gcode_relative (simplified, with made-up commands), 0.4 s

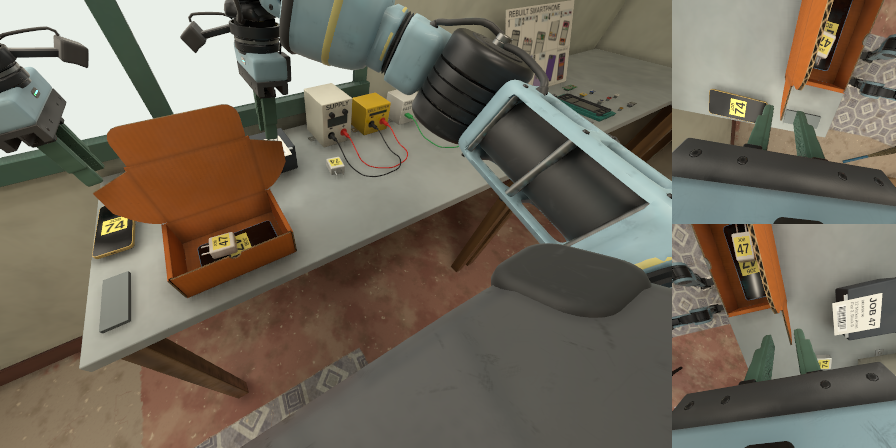R 639 -132 215, -1 10 -99, 100 0 -1, 27. L 646 144 215, 0 -9 -100, -100 1 0, 28. Base. Camera 203 -37 448, 56 -31 -77, -48 -88 0

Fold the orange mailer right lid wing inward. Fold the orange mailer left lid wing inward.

T1 G91 G1 X5.9 Y-0.4 Z-0.4 A-0.4 B-0.2 C-0.1 S27.1
